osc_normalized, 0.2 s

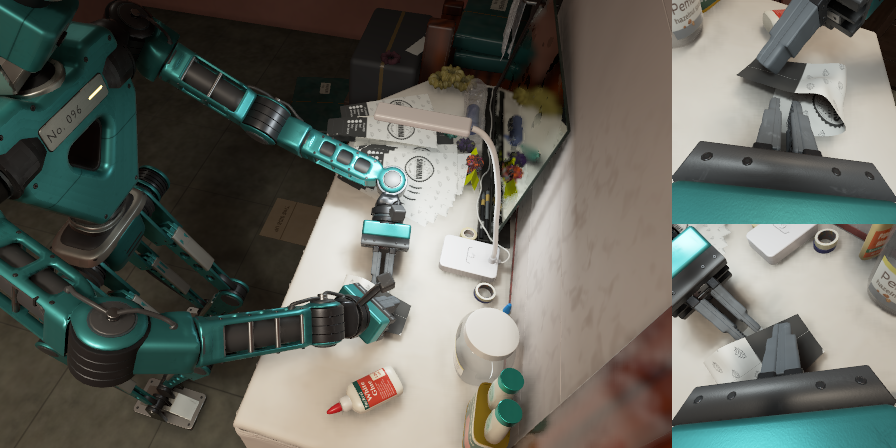R 639 -22 794, 41 64 -65, 84 -54 0, 0. L 608 31 769, 12 -87 -48, -99 -14 0, 13. Camera 668 -468 1588, -18 59 -78, 96 29 0

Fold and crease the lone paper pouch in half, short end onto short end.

[-0.006, 0.018, -0.111, 0.000, 0.000, 0.000, 1.00, 0.000, 0.000, 0.000, 0.000, 0.000, 0.000, 0.72]
